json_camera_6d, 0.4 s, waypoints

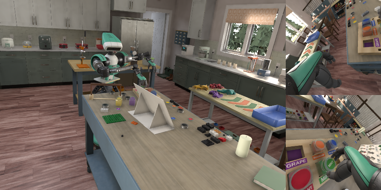R -5 -93 2173, -9 94 33, 84 25 -48, 43, tips 15 17 124, 24 77 125, 7 74 125, -10 43 56, -22 42 51. L 104 -284 2477, -9 93 34, -83 -26 49, 65, tips 15 -7 124, 24 -86 126, 6 -87 125, -10 -41 66, -21 -39 60. Base. Camera 770, 8 -94 -34
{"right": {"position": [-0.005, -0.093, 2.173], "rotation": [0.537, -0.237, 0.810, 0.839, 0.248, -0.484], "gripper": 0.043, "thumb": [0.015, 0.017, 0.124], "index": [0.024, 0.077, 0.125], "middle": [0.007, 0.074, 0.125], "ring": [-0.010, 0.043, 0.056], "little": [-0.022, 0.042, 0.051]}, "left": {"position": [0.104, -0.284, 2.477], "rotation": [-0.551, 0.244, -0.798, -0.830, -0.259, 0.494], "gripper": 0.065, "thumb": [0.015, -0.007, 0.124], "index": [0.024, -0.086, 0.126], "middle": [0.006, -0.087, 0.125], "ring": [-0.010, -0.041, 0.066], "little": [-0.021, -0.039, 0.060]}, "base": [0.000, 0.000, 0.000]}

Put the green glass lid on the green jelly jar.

{"right": {"position": [-0.005, -0.084, 2.177], "rotation": [0.545, -0.247, 0.801, 0.835, 0.248, -0.492], "gripper": 0.028, "thumb": [0.017, 0.035, 0.121], "index": [0.022, 0.066, 0.124], "middle": [0.007, 0.068, 0.124], "ring": [-0.010, 0.043, 0.056], "little": [-0.021, 0.041, 0.051]}, "left": {"position": [0.104, -0.284, 2.477], "rotation": [-0.558, 0.244, -0.793, -0.825, -0.264, 0.499], "gripper": 0.066, "thumb": [0.015, -0.006, 0.124], "index": [0.024, -0.086, 0.126], "middle": [0.006, -0.087, 0.125], "ring": [-0.010, -0.041, 0.066], "little": [-0.021, -0.039, 0.059]}, "base": [0.000, 0.000, 0.000]}
